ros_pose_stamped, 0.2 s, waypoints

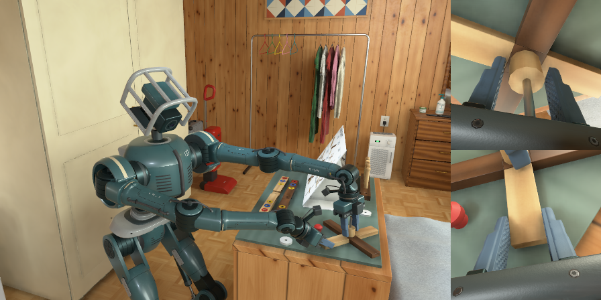R 639 215 872, 36 74 -57, 90 -43 1, 35. L 684 310 890, 14 5 -99, 26 96 8, 44. Base. Camera 1059 -789 1544, -62 72 -31, 76 65 -1
right_pose: {position: {x: 0.6391, y: 0.2152, z: 0.8715}, orientation: {x: -0.746, y: -0.476, z: -0.395, w: 0.245}}
right_gripper: {position: 0.0351}
left_pose: {position: {x: 0.6844, y: 0.3095, z: 0.8897}, orientation: {x: 0.133, y: 0.989, z: 0.032, w: 0.064}}
left_gripper: {position: 0.0445}
base: {forward: 0.0000, left: 0.0000, turn_left: 0.000}

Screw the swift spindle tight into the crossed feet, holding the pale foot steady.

right_pose: {position: {x: 0.6391, y: 0.2152, z: 0.8719}, orientation: {x: -0.746, y: -0.476, z: -0.396, w: 0.245}}
right_gripper: {position: 0.0000}
left_pose: {position: {x: 0.6841, y: 0.3096, z: 0.8899}, orientation: {x: 0.132, y: 0.989, z: 0.032, w: 0.064}}
left_gripper: {position: 0.0045}
base: {forward: 0.0000, left: 0.0001, turn_left: 0.000}
